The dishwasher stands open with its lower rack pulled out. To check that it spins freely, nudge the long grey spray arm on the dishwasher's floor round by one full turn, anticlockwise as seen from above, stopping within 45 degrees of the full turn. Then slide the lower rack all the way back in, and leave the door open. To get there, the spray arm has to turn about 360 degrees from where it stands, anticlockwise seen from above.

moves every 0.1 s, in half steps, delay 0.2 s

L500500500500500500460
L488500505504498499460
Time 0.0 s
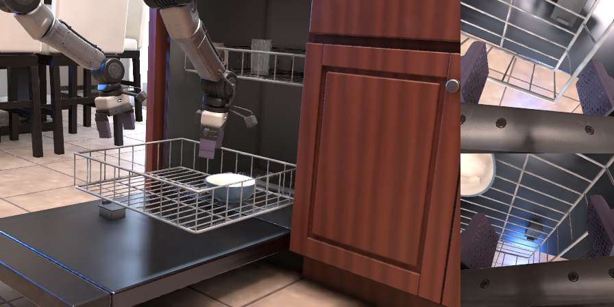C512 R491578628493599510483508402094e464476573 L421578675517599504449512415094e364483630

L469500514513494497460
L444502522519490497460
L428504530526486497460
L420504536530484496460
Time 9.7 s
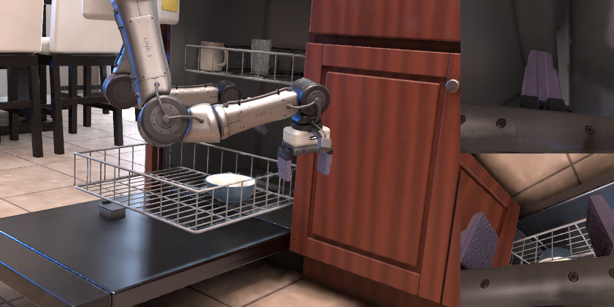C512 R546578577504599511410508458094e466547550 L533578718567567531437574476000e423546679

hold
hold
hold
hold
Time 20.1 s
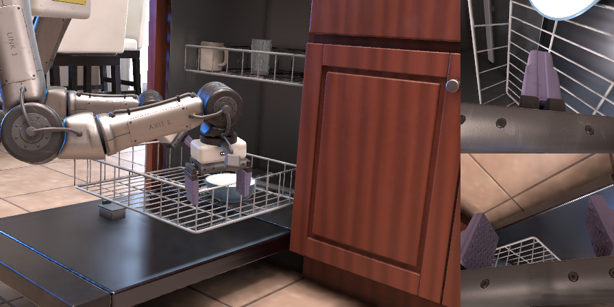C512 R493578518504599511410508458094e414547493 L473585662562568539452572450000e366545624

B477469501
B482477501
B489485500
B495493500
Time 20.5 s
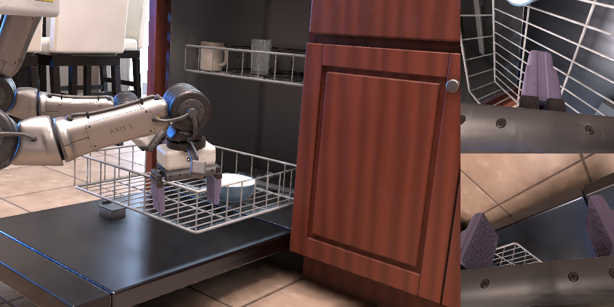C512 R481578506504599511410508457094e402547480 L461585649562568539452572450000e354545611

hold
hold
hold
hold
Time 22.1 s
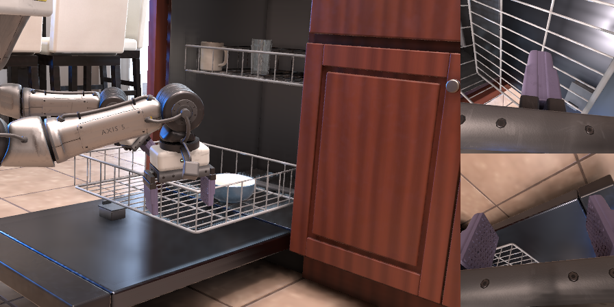C512 R480578505504599511410508457094e401547479 L450585638553578534446562443000e346541605

L457520451484496521500e478490513
L455532451481494524500e488496520
L465544462481494524500e500502515
L478552475484494521500e513508506
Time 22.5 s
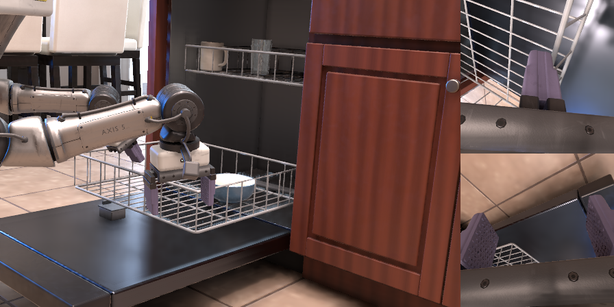C512 R480578505504599511410508457094e401547479 L441589628540588527440547435000e342539607

L496550493490496516500
L508540508493498511500
L519524522
L525510530
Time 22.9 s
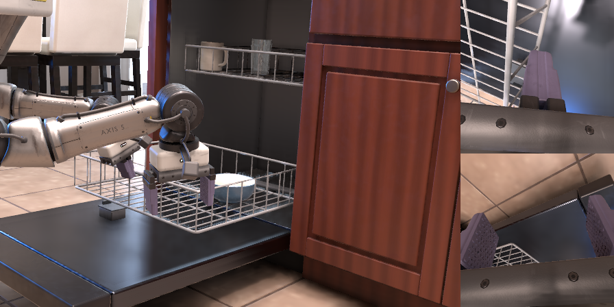C512 R480578505504599511410508457094e401547479 L439599626528594520438534430000e345541609

L533502538
L541500546502500499500e537516539
L562500569505500495500
L580500588506500493500
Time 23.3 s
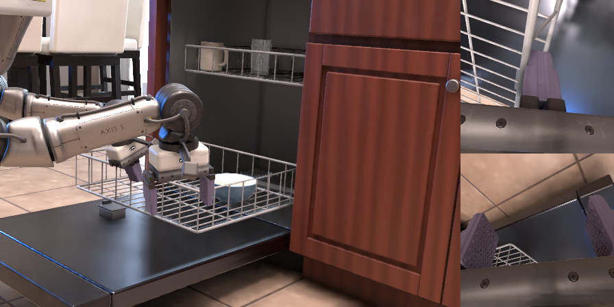C512 R479578504504599511410508457094e401547479 L444600631528594520437533430000e352544614

L588500596504500493500
L587500594504500493500e569518558
L582500588504498493500e569512560
L579500585504498493500
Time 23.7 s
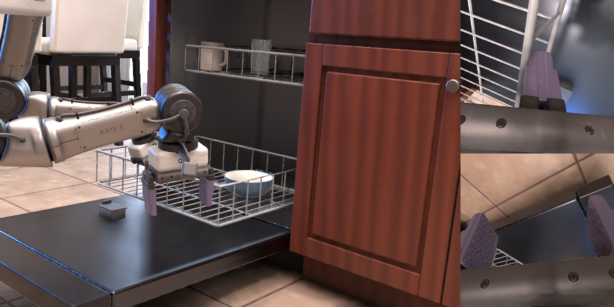C512 R480578505504599511410508457094e401547479 L459600648531592523438538431000e365548625

L579500585504498493500
L582500588504500493500
L581500590505500491500e571496552
L581500590505500491500e573492551
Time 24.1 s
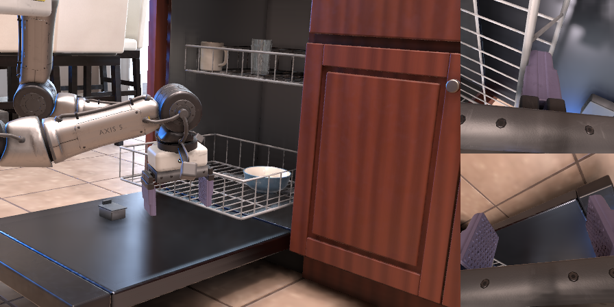C512 R479578504504599511410508457094e401547479 L474600664535590525440542432000e379549635

L580500588504498493500e576488547
L580500588502498492500
L579500585502500492500
L579500585504500493500
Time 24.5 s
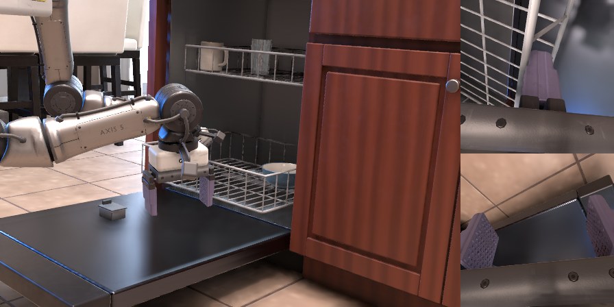C512 R480578505504599511410508457094e401547479 L490600681538588528442547434000e395547645

L579500585505500491500
L577500585
L569498574502498492500
L558498563504498493500
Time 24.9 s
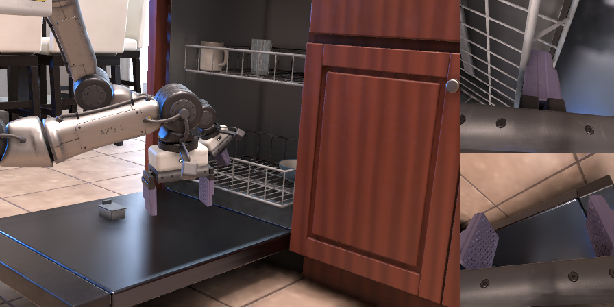C512 R480578505504599511410508457094e401547479 L505600698542586530444551435000e413541653

L546498552503500495500
L537498541
L530498533501500496500
L524498527
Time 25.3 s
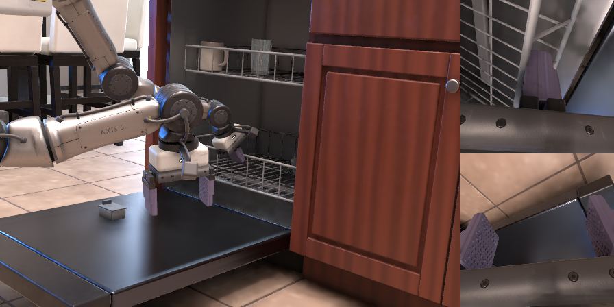C512 R480578505504599511410508457094e401547479 L514600708544584532445553435000e427533657

L516498519
hold
hold
hold
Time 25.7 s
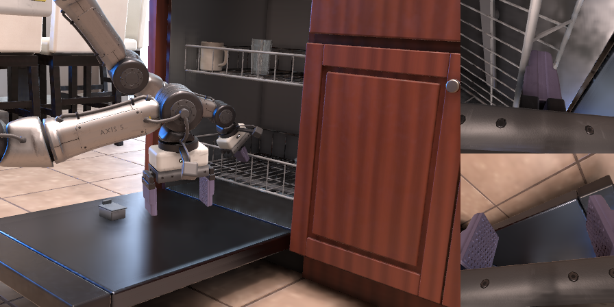C512 R479578504504599511410508457094e401547479 L517600711545583532446554436000e431530658

L493498494500500500500
L477496477499500502540e452528495
L452490456497500505540
L429482441494502509540
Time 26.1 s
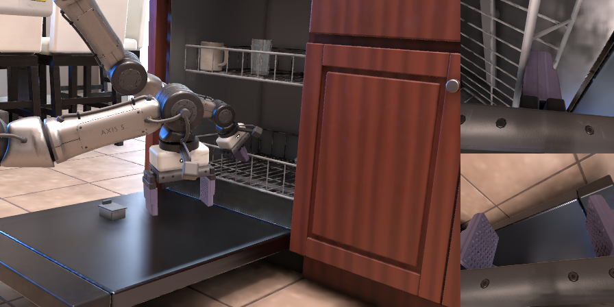C512 R481578506504599511410508457094e401547479 L514599708544584532445553435000e426533658

L418472435491502512540
L422460437490500514540
L432450446490500514540
L440444453490500514540
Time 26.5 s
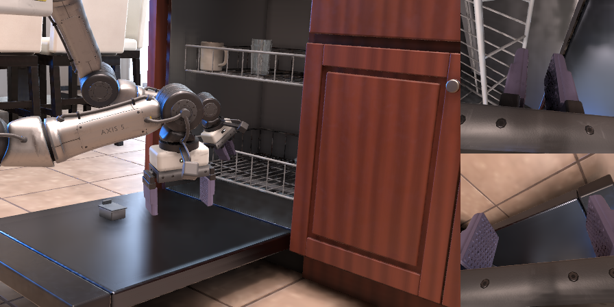C512 R480578505504599511410508457094e401547479 L497592695537589527441544433034e407541655

L446448461491500512540e449506503
L453458469491500510540
L460470481494500509537
L472480488
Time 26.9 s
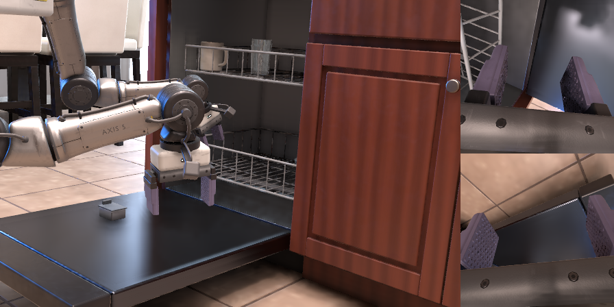C512 R480578505504599511410508457094e401547479 L487582687530593521438536430070e395543655

L486490496499500504500
L498496499499500502500
hold
hold
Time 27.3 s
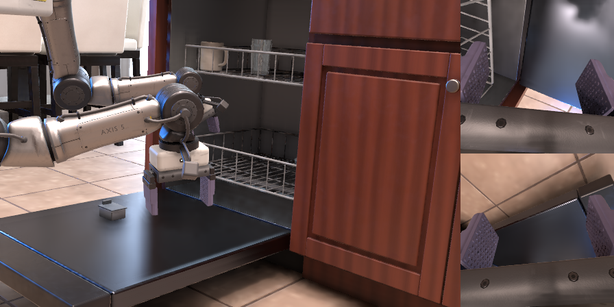C512 R480578505504599511410508457094e401547479 L484580686528594520437533430094e393543655

hold
hold
L499500502
L501500502
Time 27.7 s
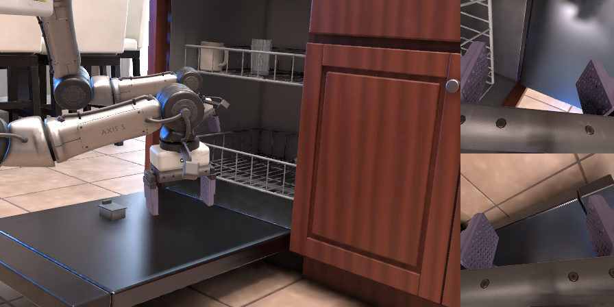C512 R480578505504599511410508457094e401547479 L484580687528594520437533430094e393543655

hold
hold
hold
hold
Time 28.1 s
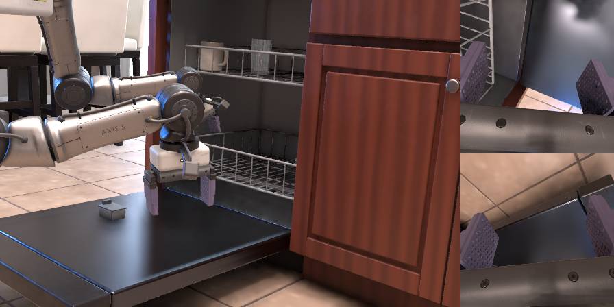C512 R480578505504599511410508457094e401547479 L484580687528594520437533430094e393543655

hold
hold
hold
hold
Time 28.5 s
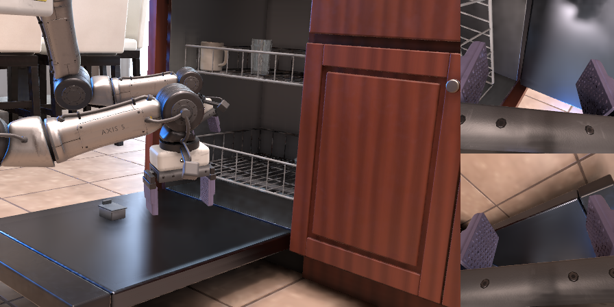C512 R480578505504599511410508457094e401547479 L484580687528594520437533430094e393543655

hold
hold
hold
hold
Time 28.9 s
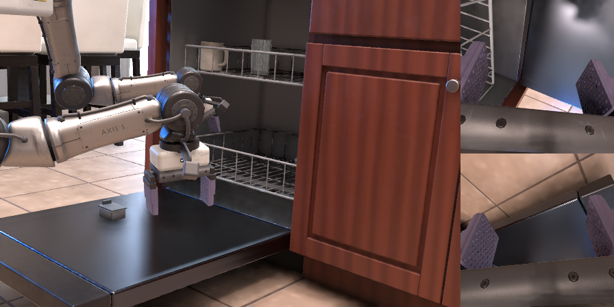C512 R480578505504599511410508457094e401547479 L484580687528594520437534430094e393543655

done
